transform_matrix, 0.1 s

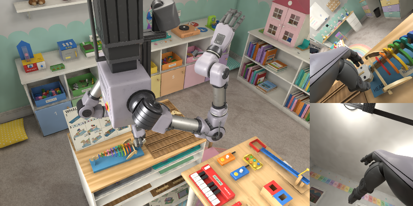R 461 -76 964, 87 49 4, -2 -3 100, 96, tips 15 -12 123, 26 105 124, 5 106 125, -16 106 122, -40 102 103. L 108 176 100, 3 3 -100, -6 100 2, 59, tips 15 -9 125, 24 -82 125, 5 -83 125, -12 -42 61, -27 -39 55. Base. Camera -214 -927 1388, 29 72 -64, 93 -36 2
right matrix: -0.493 -0.025 0.870 0.461 0.870 -0.029 0.492 -0.076 0.013 0.999 0.036 0.964; gripper: 0.096; thumb: 0.015 -0.012 0.123; index: 0.026 0.105 0.124; middle: 0.005 0.106 0.125; ring: -0.016 0.106 0.122; little: -0.040 0.102 0.103
left matrix: -0.998 -0.059 0.034 0.108 -0.058 0.998 0.026 0.176 -0.035 0.024 -0.999 0.100; gripper: 0.059; thumb: 0.015 -0.009 0.125; index: 0.024 -0.082 0.125; middle: 0.005 -0.083 0.125; ring: -0.012 -0.042 0.061; little: -0.027 -0.039 0.055
base: 0.000 0.000 0.000

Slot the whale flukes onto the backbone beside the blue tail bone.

left thumb: 0.015 -0.010 0.125; index: 0.024 -0.083 0.125; ring: -0.012 -0.041 0.066; little: -0.028 -0.038 0.058
